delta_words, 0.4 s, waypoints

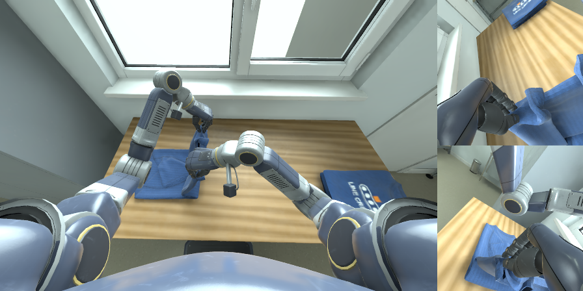R -79 477 198, -22 98 0, -96 -21 17, 0, tips 13 40 125, 21 51 126, 1 51 125, -13 47 122, -28 49 109. L -71 482 406, -14 99 0, -99 -14 -10, 1, tips 16 -36 125, 21 -53 126, 1 -51 125, -12 -47 122, -28 -49 109. Base. Head 0 56. Camera 1518, 0 83 56, 100 0 0

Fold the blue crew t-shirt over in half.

R left 25 down 14 ccw 1 tipleft 2 open 1t507538479i498477489m503490494r500501500l500501500 L left 24 down 14 cw 1 tipleft 1 close 1t504461480i498524489m503510494r500500500l500500500
